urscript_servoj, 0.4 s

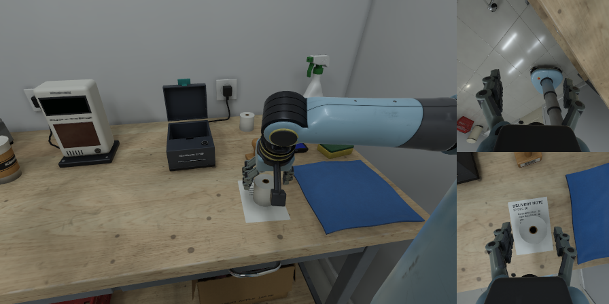R joints -27 48 122 17 -83 81, 296 -470 64, 24 -35 -91, -82 -57 1, 76. L joints 53 0 62 0 -115 0, 614 241 227, 0 0 -100, 0 -100 0, 104. Torso joints 629. Camera 122 -72 428, 48 -68 -55, -81 -58 0
servoj([-0.4654, 0.8380, 2.1371, 0.2912, -1.4399, 1.4110]) # right
rq_move(69) # right
servoj([0.9295, -0.0006, 1.0790, -0.0009, -2.0063, 0.0000]) # left
rq_move(0) # left
set_torso([0.629])

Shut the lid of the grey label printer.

servoj([-0.2789, 0.9461, 2.1650, 0.4524, -1.5854, 1.4105]) # right
rq_move(113) # right
servoj([0.9303, -0.0008, 1.0771, -0.0012, -2.0052, 0.0000]) # left
